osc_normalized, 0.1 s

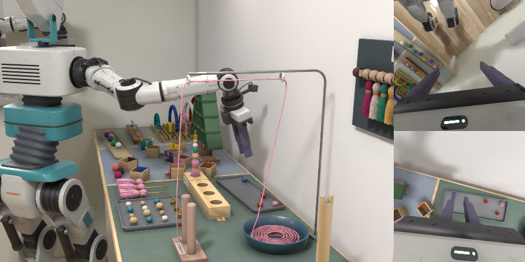R 30 -808 121, 30 -17 -94, -73 -68 -11, 27. L 420 180 289, 0 0 -100, 0 100 0, 128. Base. Camera -1427 -1182 548, 91 34 -23, 35 -94 0

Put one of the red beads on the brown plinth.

[-0.089, -0.093, -0.083, -0.052, -0.010, -0.095, 0.58, 0.000, 0.000, 0.000, 0.000, 0.000, 0.000, -1.00, 0.000, 0.000, 0.000]
